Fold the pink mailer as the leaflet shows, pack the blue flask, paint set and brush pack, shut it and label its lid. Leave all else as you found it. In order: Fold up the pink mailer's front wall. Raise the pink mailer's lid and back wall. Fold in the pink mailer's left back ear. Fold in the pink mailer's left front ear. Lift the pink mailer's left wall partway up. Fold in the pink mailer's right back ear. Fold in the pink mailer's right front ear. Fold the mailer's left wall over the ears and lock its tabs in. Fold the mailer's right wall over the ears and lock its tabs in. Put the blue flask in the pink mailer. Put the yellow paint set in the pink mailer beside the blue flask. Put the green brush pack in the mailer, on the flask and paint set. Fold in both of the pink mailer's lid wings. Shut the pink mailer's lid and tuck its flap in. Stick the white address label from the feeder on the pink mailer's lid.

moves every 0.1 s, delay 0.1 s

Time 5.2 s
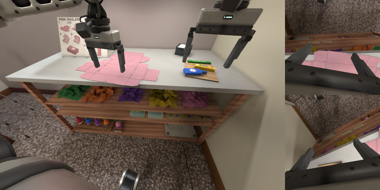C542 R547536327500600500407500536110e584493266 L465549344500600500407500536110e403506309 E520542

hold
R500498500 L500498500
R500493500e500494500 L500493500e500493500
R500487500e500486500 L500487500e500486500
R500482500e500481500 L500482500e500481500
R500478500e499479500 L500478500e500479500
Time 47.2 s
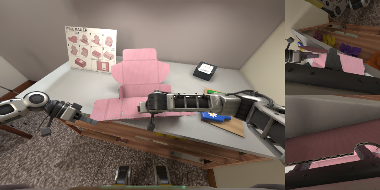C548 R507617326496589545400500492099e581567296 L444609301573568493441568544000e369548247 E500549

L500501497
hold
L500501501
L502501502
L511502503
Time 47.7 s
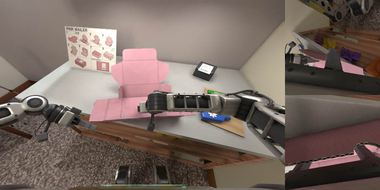C549 R507617326496589545400500492099e581567296 L445609297573568490442569542000e368547246 E500549

L522502506
L529503512
L529504518
L518497527
L509489533
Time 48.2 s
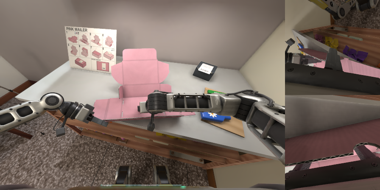C548 R508617326497589545400500492099e582567296 L457610303573567490442570542000e372558252 E500549

L511490535
L518494533
L526500526
L532505518
L534511506
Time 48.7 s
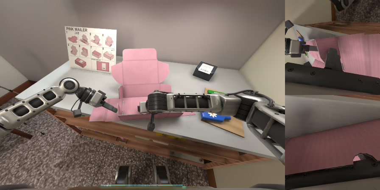C549 R508617326496589545400500492099e581567296 L467607319573567489442570542000e382569266 E500549

L533514496e514512510
L527514488e508508503
L517511487
L501503497
L486494510
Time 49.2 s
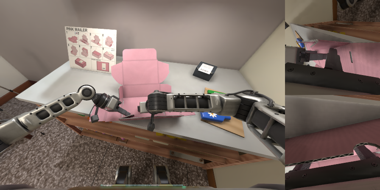C548 R508617326496589545400500492099e581567296 L481613315573567490442570542000e389575271 E500549

L469490513
L456491508499500500500
L449497499496496502500
L447502493492491505500
L445505491488487508500
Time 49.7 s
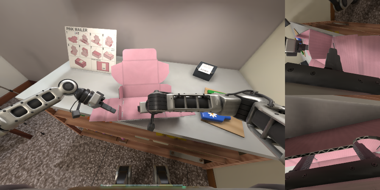C549 R508617326496589545400500492099e582567296 L460609318572569491438570537000e381568265 E500549

L443506493485484509500
L443506494485482510500
L445508495486482510500
L455516495488485508500
L467524496492489505500
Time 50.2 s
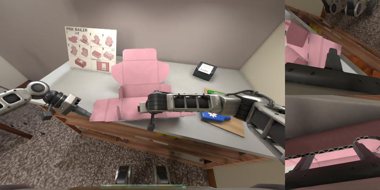C548 R508617326496589545400500492099e581567296 L429613314562579493421561497000e371554253 E500549

L484527499496494503500
L497525500
L501516501
L501506501
L500501501
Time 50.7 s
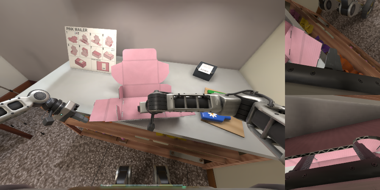C549 R508617326496589545400500492099e581567296 L423624313559580493420558487000e371555252 E500549

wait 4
L500500502
hold
hold
hold
L509503501
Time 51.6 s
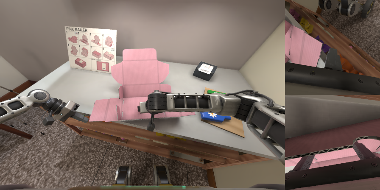C549 R508617326496589545400500492099e581567296 L423623313559580493420558488000e371555252 E500549

L517504502
L519496502500500499500
L516484502500500498500
L514473503500499497500
L518466505500499495500e497489502
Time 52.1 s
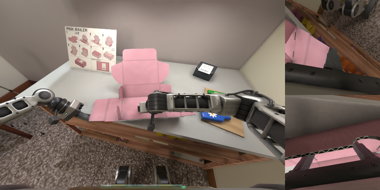C548 R508617326497589545400500492099e582567296 L429621313559580493420558487000e372556253 E500549

L521465506500500495500
L519466507
L522469510499501503500
L525472514499502510500
L527475516498502515500
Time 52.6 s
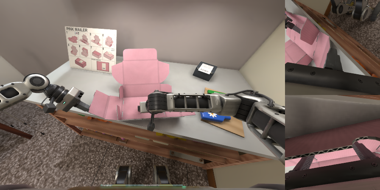C548 R508617326497589545400500493099e582567296 L439602316562578493422561487000e372553257 E500549

L530479518498502518500
L533483518498502520500
L533484516499502522500
L534488514499502521500
L535490512499504519500e544486548
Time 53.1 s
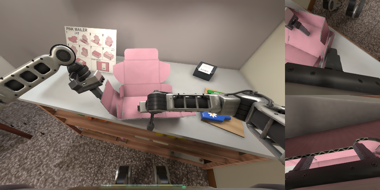C549 R508617326497589546400500494099e581567296 L455590324530595489405529490000e387557283 E500549

L530483509501512515500e536468540
L524474509504522511500e528455531
L520473508505532506500e523452522
L519479508504539502510e518457514
L521497508503542499507e518478510
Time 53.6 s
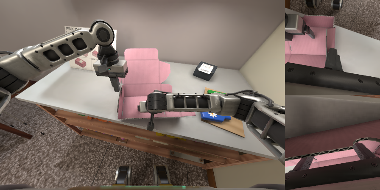C549 R508617326497589546400500494099e581567296 L471579329501600490403503523000e407539303 E500549

L523516508502542497508
L517530506502542497500
L508538503502542498533
L502542501502542498500
L500544500502540498521
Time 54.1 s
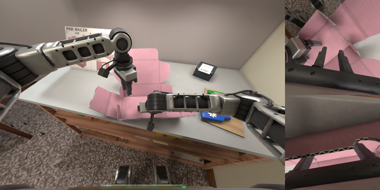C549 R508617326497589546400500494099e581567296 L480589331498600496449503586038e414539307 E500549

L499549500501529499500e499518497
L499551500501517500519
L499544500501508500500
L499534500500502500510
L499523500
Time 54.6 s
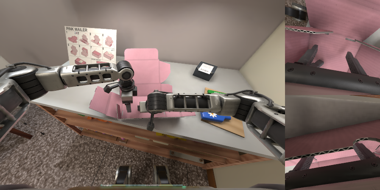C549 R508617326497589546400500494099e581567296 L480614331498600499494501600078e414550305 E500549

L500515501
L500514500
hold
hold
R504502502497495502500
